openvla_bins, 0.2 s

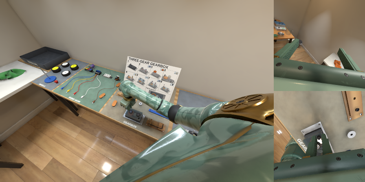R -54 121 668, -1 67 74, 59 -60 55, 14. L -637 208 -145, -97 21 -9, -23 -89 40, 110. Base. Head -31 48. Camera 639, 0 -66 -75

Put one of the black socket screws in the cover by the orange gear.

128 128 128 128 128 128 51 128 128 128 128 128 128 255 128 128 128 128 128
